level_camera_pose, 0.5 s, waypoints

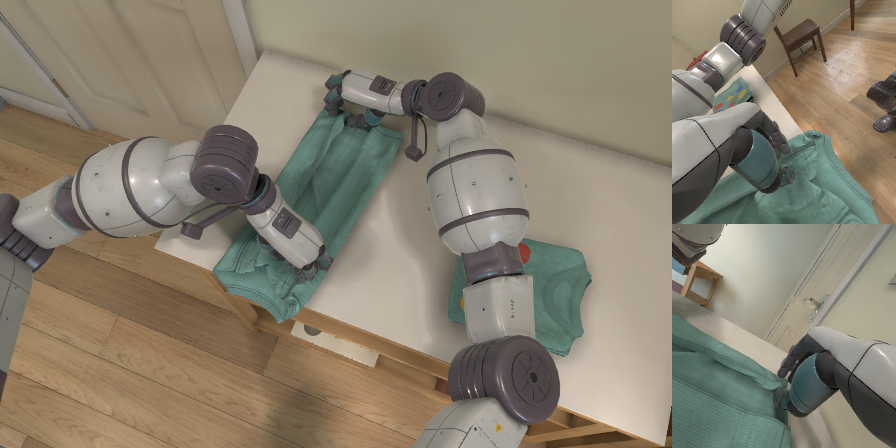R -37 928 635, -38 90 23, -76 -44 47, 23, tips 22 36 153, 30 79 154, 6 80 154. L -130 911 326, -12 99 6, -87 -13 48, 23, tips 21 -36 153, 30 -79 154, 6 -80 154. Base. Camera 1743, -5 92 40, 100 6 0
R491732409462590523424456547023t500500500i500500500m500500500 L468728332488599506413487548023t500500500i500500500m500500500 B500500500

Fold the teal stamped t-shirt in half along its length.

R492730408462590523424456547022m500499500 L469726331490599506412489546022t500499500
